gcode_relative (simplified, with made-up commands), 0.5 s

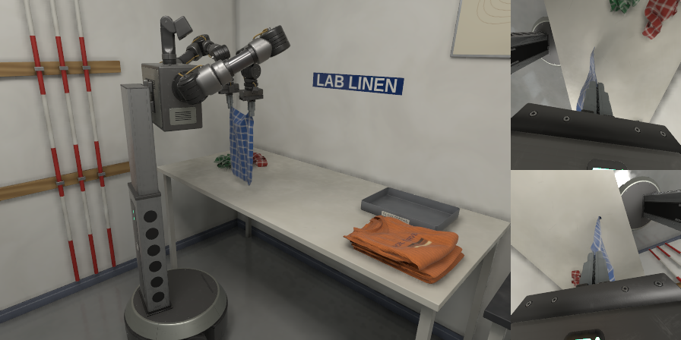R 419 -91 437, 5 7 -100, -100 0 -5, 2. L 421 167 438, 6 -7 -100, 100 0 6, 2. Base. Camera -388 -1642 736, 45 83 -32, 88 -47 1

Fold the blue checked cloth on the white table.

T1 G91 G1 X0.0 Y0.0 Z0.0 A0.0 B0.0 C0.0 S0.0
T2 G91 G1 X0.0 Y0.0 Z0.0 A0.0 B0.0 C0.0 S0.2
